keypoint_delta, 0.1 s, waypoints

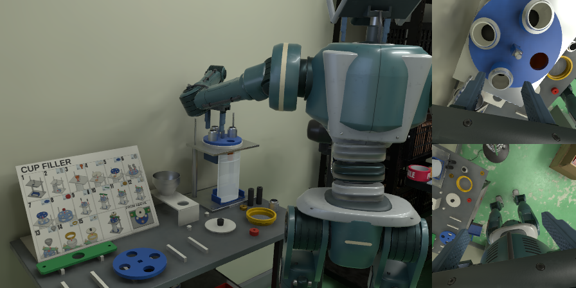R 454 31 1342, 0 100 0, 98 0 -19, 110. L 6 393 1622, -1 100 0, 81 0 -59, 56. Base. Camera 705, 1 27 96, 100 -3 0

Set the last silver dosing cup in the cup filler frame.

R500500500 L529480487501500500501500499 B500500500
